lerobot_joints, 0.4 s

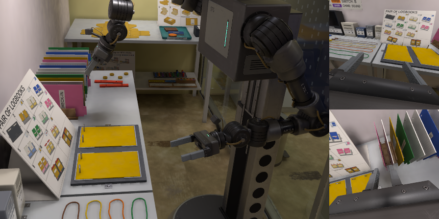R joints 109 18 -119 110 -70 -25 13, 601 -179 1069, 55 -12 -82, -21 -98 0, 28. L joints -41 4 2 133 1 -11 -6, 361 287 949, 99 1 -17, -2 -98 -18, 110. Torso joints 826. Base. Camera 729 1231 1616, -28 -85 -46, -96 29 5
{"right_j1.pos": 108.6, "right_j2.pos": 17.8, "right_j3.pos": -118.5, "right_j4.pos": 109.7, "right_j5.pos": -70.4, "right_j6.pos": -24.5, "right_j7.pos": 12.9, "right_grip.pos": 26, "left_j1.pos": -41.1, "left_j2.pos": 4.2, "left_j3.pos": 2.2, "left_j4.pos": 132.6, "left_j5.pos": 0.8, "left_j6.pos": -11.3, "left_j7.pos": -5.6, "left_grip.pos": 100, "t1.pos": 826.1, "forward.pos": 0.0, "left.pos": 0.0, "turn_left.pos": 0.0}

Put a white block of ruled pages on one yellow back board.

{"right_j1.pos": 108.6, "right_j2.pos": 17.5, "right_j3.pos": -118.5, "right_j4.pos": 109.6, "right_j5.pos": -70.6, "right_j6.pos": -24.3, "right_j7.pos": 13.1, "right_grip.pos": 26, "left_j1.pos": -41.2, "left_j2.pos": 4.4, "left_j3.pos": 2.4, "left_j4.pos": 132.6, "left_j5.pos": 0.8, "left_j6.pos": -11.2, "left_j7.pos": -5.3, "left_grip.pos": 100, "t1.pos": 826.1, "forward.pos": 0.0, "left.pos": 0.0, "turn_left.pos": -5.4}
